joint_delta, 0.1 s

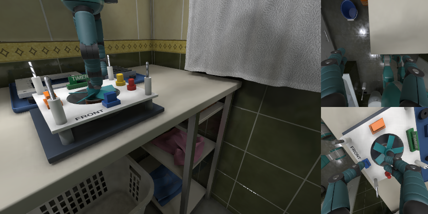R joints 104 65 -61 127 90 -96 105, 425 -137 840, 8 -1 -100, 94 -33 8, 44, tips 0 -31 145, 12 30 146, -12 30 146. L joints 76 82 -18 131 -76 111 -21, 382 269 904, 0 0 -100, 0 -100 0, 126, tips 0 75 145, 12 -74 147, -12 -74 147. Torso joints 344. Base. Head -40 26. Camera 160 -59 896, 69 -58 -44, -64 -77 0

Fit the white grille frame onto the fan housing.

R507479496453482500453502t500499500i500502500m500500500 B500500500
